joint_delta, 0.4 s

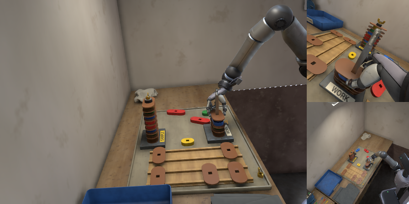R joints 144 13 -58 124 107 -50 -92, 372 -429 112, 29 34 -89, 73 -68 -2, 31, tips 13 9 105, 12 69 105, 5 37 55, -8 35 49. Torso joints 734. Base. Camera 1226 199 622, -58 -72 -38, -74 66 -11

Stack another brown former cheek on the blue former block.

R483519514497529500469498t499500500i500499500m500500501r500500501 B500500500
